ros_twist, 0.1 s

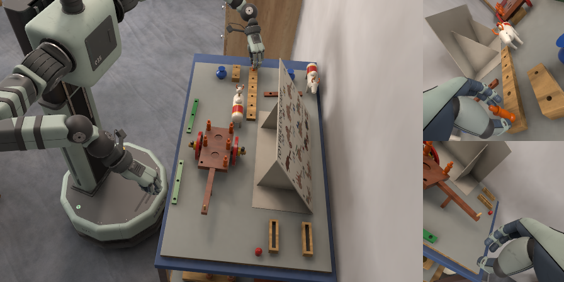R 469 -333 184, 8 0 -100, 99 8 8, 18, tips 13 24 105, 19 55 106, 5 54 106, -9 33 55. L 517 421 60, 13 -15 -98, -64 74 -20, 27, tips 12 -20 105, 20 -59 106, 5 -59 105, -8 -33 55. Base. Camera 859 -834 1171, -24 58 -78, 92 40 2

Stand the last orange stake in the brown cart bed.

right_twist: {linear: {x: 0.000, y: 0.000, z: 0.000}, angular: {x: 0.00, y: 0.00, z: 0.00}}
right_gripper: {position: 0.018}
right_thumb: {thumb_x: 0.000, thumb_y: 0.000, thumb_z: 0.000}
right_index: {index_x: 0.000, index_y: 0.000, index_z: 0.000}
right_middle: {middle_x: 0.000, middle_y: 0.000, middle_z: 0.000}
right_ring: {ring_x: 0.000, ring_y: 0.000, ring_z: 0.000}
left_twist: {linear: {x: -0.001, y: 0.003, z: -0.016}, angular: {x: 0.00, y: 0.00, z: 0.00}}
left_gripper: {position: 0.027}
left_thumb: {thumb_x: 0.000, thumb_y: 0.000, thumb_z: 0.000}
left_index: {index_x: 0.000, index_y: 0.000, index_z: 0.000}
left_middle: {middle_x: 0.000, middle_y: 0.000, middle_z: 0.000}
left_ring: {ring_x: 0.000, ring_y: 0.000, ring_z: 0.000}
cmd_vel: {linear: {x: 0.000, y: 0.000}, angular: {z: 0.00}}
